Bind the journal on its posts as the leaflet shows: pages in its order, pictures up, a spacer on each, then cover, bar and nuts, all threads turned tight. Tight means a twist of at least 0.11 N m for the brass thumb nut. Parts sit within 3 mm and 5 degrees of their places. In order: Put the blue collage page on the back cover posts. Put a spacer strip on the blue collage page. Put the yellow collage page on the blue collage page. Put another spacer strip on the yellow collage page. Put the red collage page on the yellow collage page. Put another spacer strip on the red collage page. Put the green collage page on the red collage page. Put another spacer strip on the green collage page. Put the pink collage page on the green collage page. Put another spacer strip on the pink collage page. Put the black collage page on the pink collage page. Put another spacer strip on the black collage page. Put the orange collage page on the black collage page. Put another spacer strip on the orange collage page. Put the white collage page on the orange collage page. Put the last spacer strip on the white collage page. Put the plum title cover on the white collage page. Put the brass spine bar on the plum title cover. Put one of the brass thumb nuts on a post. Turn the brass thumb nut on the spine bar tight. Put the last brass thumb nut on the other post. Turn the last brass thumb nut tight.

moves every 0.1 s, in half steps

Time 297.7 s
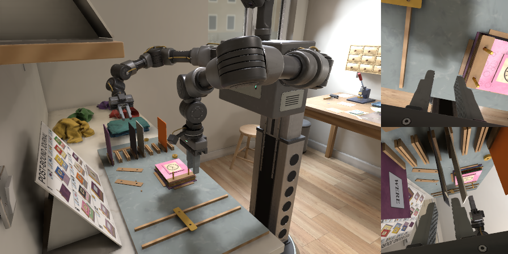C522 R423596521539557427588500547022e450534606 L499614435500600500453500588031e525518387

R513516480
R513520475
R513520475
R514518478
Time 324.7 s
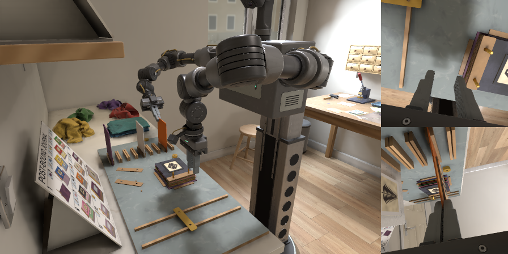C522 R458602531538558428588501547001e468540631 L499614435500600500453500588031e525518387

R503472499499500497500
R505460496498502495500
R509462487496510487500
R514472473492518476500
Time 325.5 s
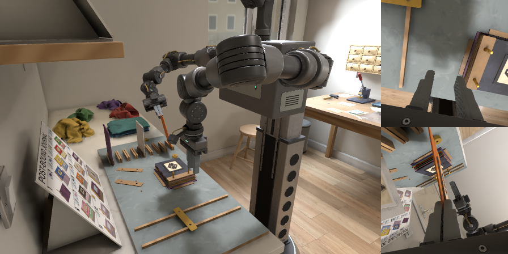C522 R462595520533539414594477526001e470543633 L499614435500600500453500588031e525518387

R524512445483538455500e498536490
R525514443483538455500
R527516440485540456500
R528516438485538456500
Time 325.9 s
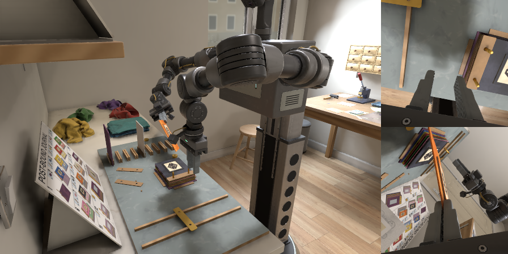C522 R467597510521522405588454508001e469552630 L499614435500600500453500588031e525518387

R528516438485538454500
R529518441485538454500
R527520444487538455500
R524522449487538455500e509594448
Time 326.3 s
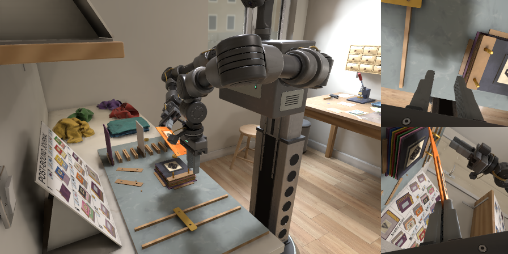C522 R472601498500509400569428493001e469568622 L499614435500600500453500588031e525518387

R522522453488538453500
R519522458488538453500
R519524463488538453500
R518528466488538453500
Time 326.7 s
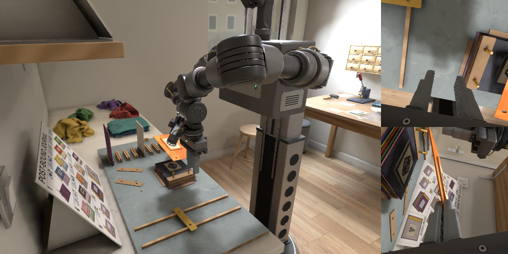C522 R477606488473504404536408486001e475588611 L499614435500600500453500588031e525518387

R516528470490534459500
R512530472491528466500
R509528478494522477500
R508520484498512487500
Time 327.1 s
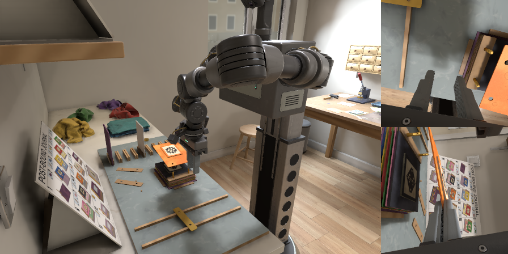C522 R479611482456507411509401487001e485604601 L499614435500600500453500588031e525518387

R506510489
hold
R500502500500500500500
hold
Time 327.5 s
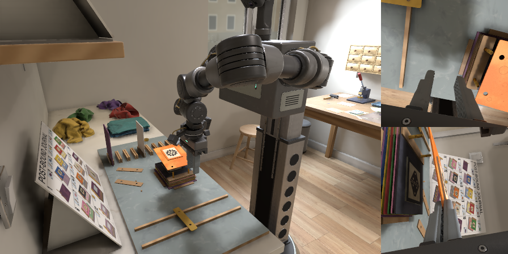C522 R480613481454508412507401487001e487607599 L499614435500600500453500588031e525518387

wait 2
R501502498
R502506496
R503508495
R505510496499500497500
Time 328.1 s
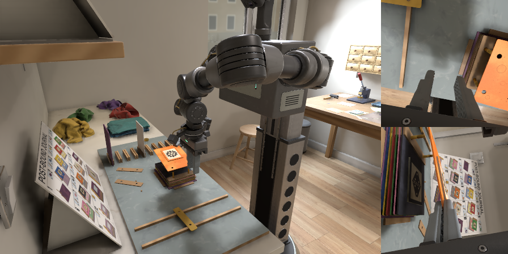C522 R480614480454508412507401487001e488607598 L499614435500600500453500588031e525518387

R505510496
R503510495
R502510496
R501512498
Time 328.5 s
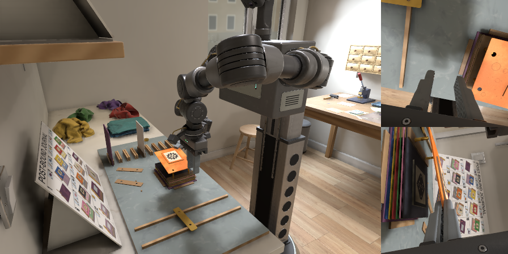C522 R481616479454508412506401488001e488608597 L499614435500600500453500588031e525518387

R500512500e498500495
R500512500e498500495
R500512500e499500497
R500512500
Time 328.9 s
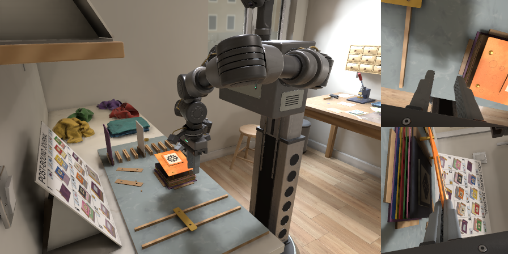C522 R481618479454508412506401488001e488608597 L499614435500600500453500588031e525518387

R500512500
R500512500
R502512501
R502510501
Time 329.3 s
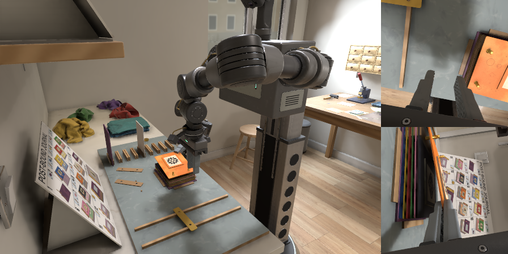C522 R481621479454508412506401488001e489608597 L499614435500600500453500588031e525518387

R500510500
R500508500
R500506500
hold
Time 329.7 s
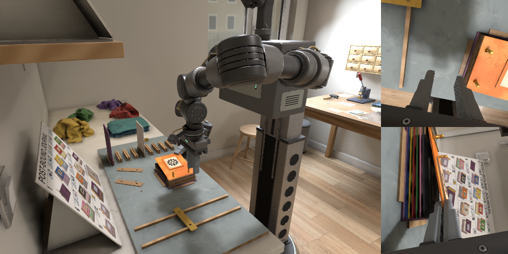C522 R481623479454508412506401488001e489608597 L499614435500600500453500588031e525518387

hold
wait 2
R500498500500500500513
hold
R500500500
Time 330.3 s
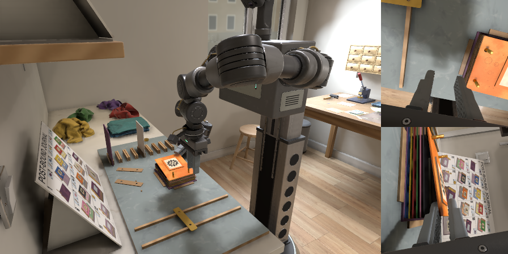C522 R481623479454508412506401488012e489608597 L499614435500600500453500588031e525518387

hold
R501500503 L501498494
R500498509 L505496482
R500496518 L512494464
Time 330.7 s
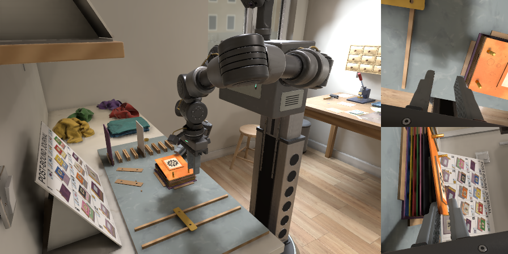C522 R481623480454508412506401488014e489608597 L499614433500600500453500588031e526517386

R499490529 L521490443
R497478532502498505500 L527486426
R491460534503492515500 L529484418
R486450531507482526500 L523486429
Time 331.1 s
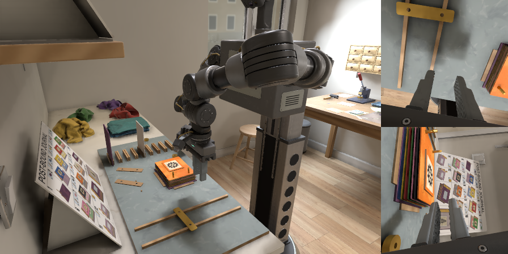C522 R480618486456508411510401487014e487604604 L504612420500600500453500588031e537516376

R483446532512474538500e439418552 L516490447
R482450531515470546500 L509494469
R482456527515468549500
R485462519514466550500 L502498496
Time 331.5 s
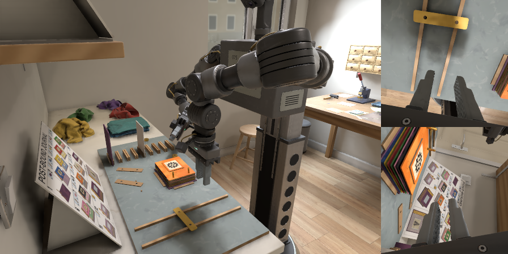C522 R476608492472506404541411482014e476586615 L506610412500600500453500588031e544515372

R488464514514466550500
R488466510514464550500
R489470503515464549500
R489472499514464550500
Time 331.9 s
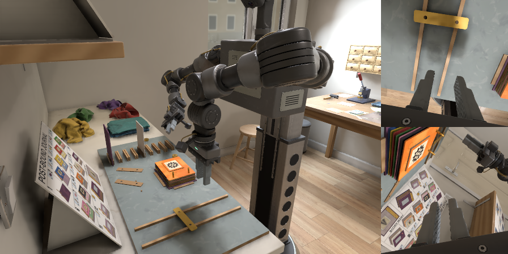C522 R474601494496511401576436490014e469570620 L506610412500600500453500588031e544515372

R489474494513466549500
R489474490513464549500
R490474484513464549500 L500500500
R489474478513464549500
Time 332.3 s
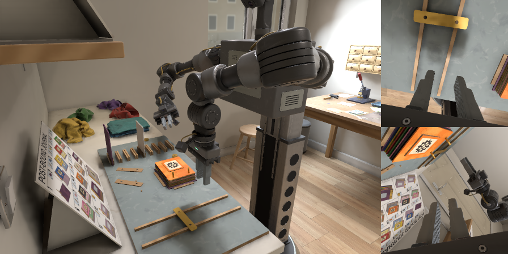C522 R472596492513520403593463504014e463560619 L506610412500600500453500588031e544515372

R489478474513466549500e459454463
R489480469513466549500
R488482462513466549500
R485484456513466549500
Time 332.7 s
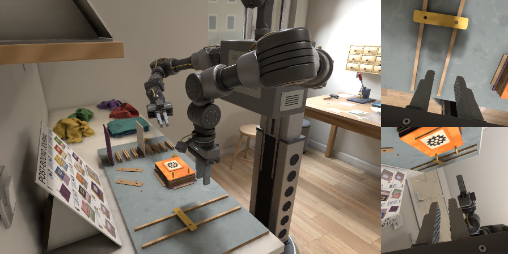C522 R469592485527537411596499529014e454551610 L506610412500600500453500588031e544515372

R480488451511466548500
R472498445515466546500
R461512444522466541500
R451526443528468537500
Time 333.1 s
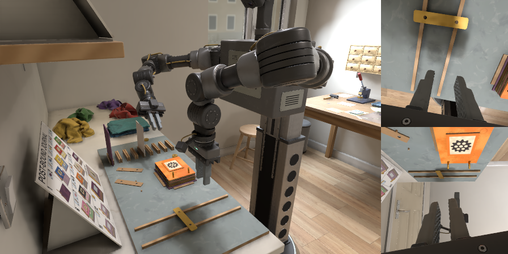C522 R464592476533553422584521549014e445543592 L506610412500600500453500588031e544515372

R445540445535470536500e469438364
R446552447540470536500e479434349
R448560448542470536500e493438336
R450564449542470536500e510450329
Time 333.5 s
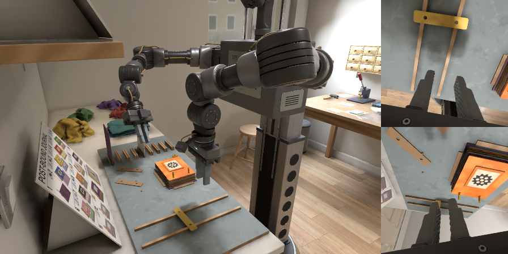C522 R452603464530581450563522575014e440531562 L506610412500600500453500588031e544515372

R451566452540470536500e526456329
R451564455540470536500e542468328
R450562454541468537500
R455562456540470536500
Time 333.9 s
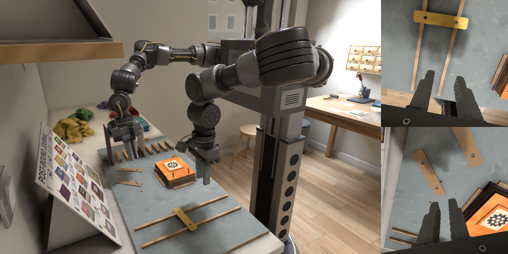C522 R443614455519596477542513590014e448524527 L506610412500600500453500588031e544514372

R459560461534474534500
R466552469528478528500
R480540483518486521500
R490524493508492511500e531534462
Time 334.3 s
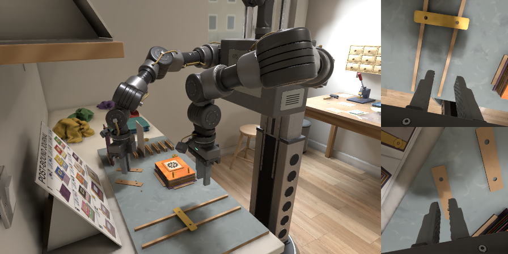C522 R436624449501600499526500597014e465530501 L507610412500600500453500588031e544515372

hold
R497506501501500503500
hold
hold
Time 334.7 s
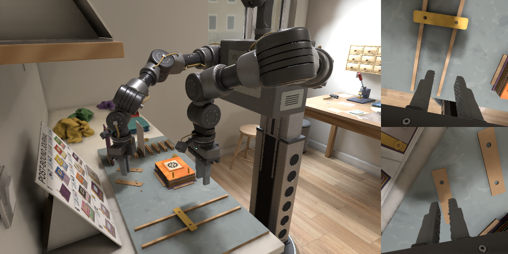C522 R435626449500600500525500597014e466533499 L506610412500600500453500588031e544515372

hold
hold
R501502503500500500522
hold
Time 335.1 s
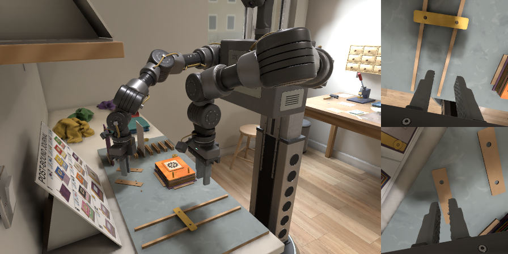C522 R435626449500600500525500597014e466533499 L506610412500600500453500588031e544515372

R500500500
hold
hold
hold
R502504501
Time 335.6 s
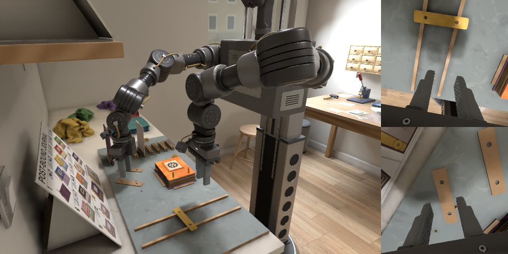C522 R435626449500600500525500597036e466533499 L506610412500600500453500588031e544515372

R504512500
R507522499
R510532498e505530496
R507538499e508536497
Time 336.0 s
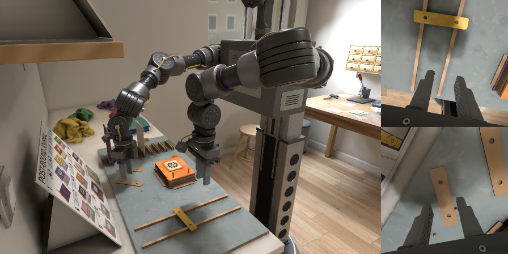C522 R436629449500600500525500597036e467536499 L506610412500600500453500588031e544515372

R504536500
R500528500
R500518500
R500508500
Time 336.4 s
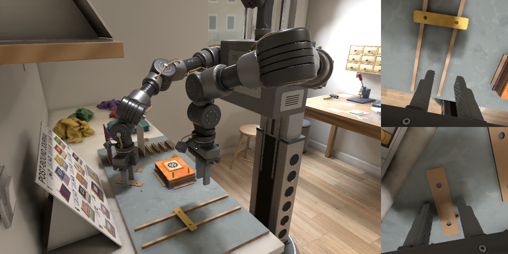C522 R437636448500600500525500597036e469542498 L506610412500600500453500588031e544515372

hold
R502502501
hold
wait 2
R500502500500500500464
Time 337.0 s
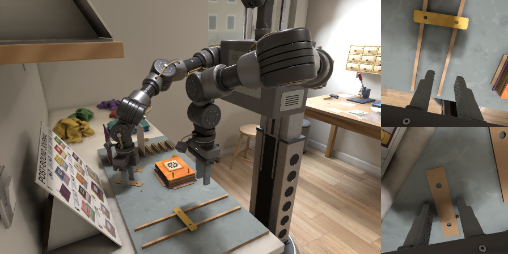C522 R437636448500600500525500597036e469542498 L506610412500600500453500588031e544515372

hold
hold
hold
R500498500
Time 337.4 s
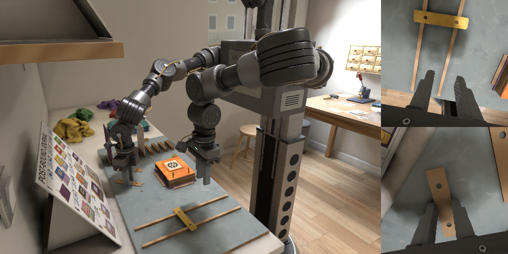C522 R437636448500600500525500597023e469542498 L506610412500600500453500588031e544515372

R500488500
R505474503500498500500
R518454509500492500500
R541444517500480500500
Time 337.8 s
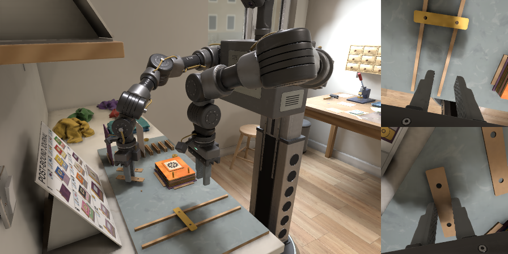C522 R440630449499600500521500598023e466537500 L506610412500600500453500588031e544515372

R568444526501468498500
R588452534501458498500
R601460539501452498500
R607466542501450498500
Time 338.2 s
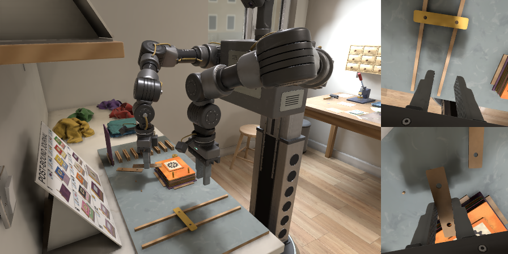C522 R458621456499600500491500600023e458524510 L506610412500600500453500588031e544515372

R608470543501448498500e491456522
R603472540501450498500e499460511
R598476533501456498500e508466497
R582482525502466496500
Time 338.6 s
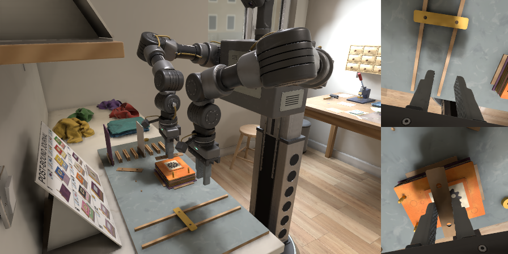C522 R478615463499600499460500592023e457516513 L506610412500600500453500588031e544515372

R554492512501478498500
R529498501501488498500
R512502499
hold
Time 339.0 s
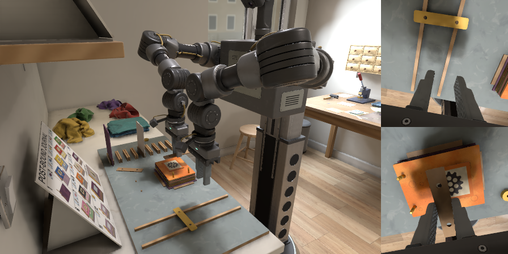C522 R483614464500600500453500588023e459515511 L506610412500600500453500588031e544515372

hold
hold
R504502484
R508506468
R513512448
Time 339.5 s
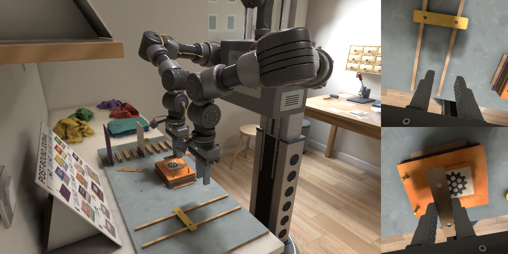C522 R484615461501600500453500588023e460516509 L506610412500600500453500588031e544515372

R517516437499502502500
R516518439
R512518450
R506516471
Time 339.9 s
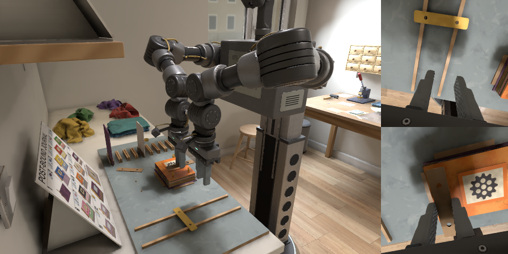C522 R487618450500600500454500589023e467520499 L506610412500600500453500588031e544515372

R503512486
R502508496
hold
hold
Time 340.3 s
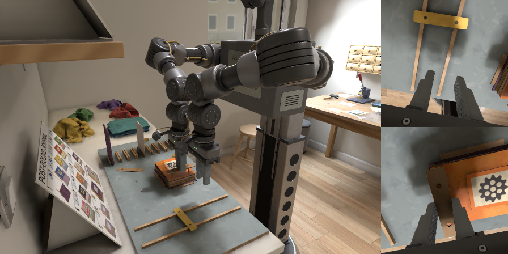C522 R487620447500600500454500589023e468522498 L506610412500600500453500588031e544515372

hold
hold
R499502502
R500506500
R500510500
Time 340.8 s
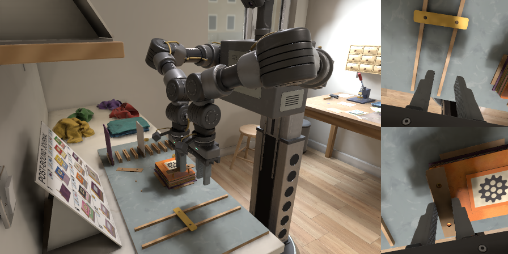C522 R487621448500600500454500589023e468522498 L506610412500600500453500588031e544515372

R500512500
R500512500
R500510500
R500510500
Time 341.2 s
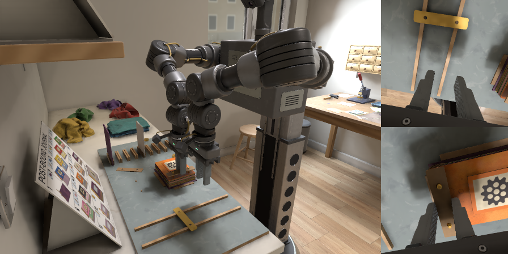C522 R487623447500600500454500589023e468524497 L506610412500600500453500588031e544515372

R500510500
R500510500
R499510502
R499510502
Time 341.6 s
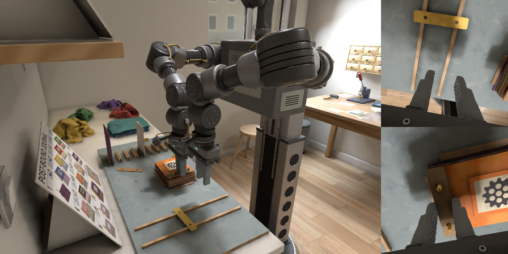C522 R487625447500600500454500589023e469525497 L506610412500600500453500588031e544515372

R500514500
R500510500
R500508500
R500506500
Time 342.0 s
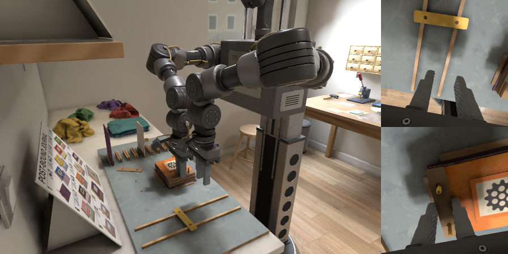C522 R487627447500600500454500589023e469527497 L506610412500600500453500588031e544515372

hold
hold
hold
R500500500
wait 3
R500500500500500500510
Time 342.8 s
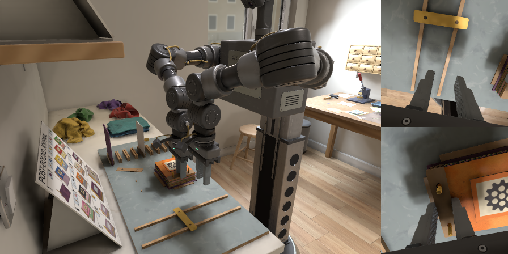C522 R487627447500600500454500589023e469527497 L506610412500600500453500588031e544515372

R500500500500500500508
hold
hold
R499496502
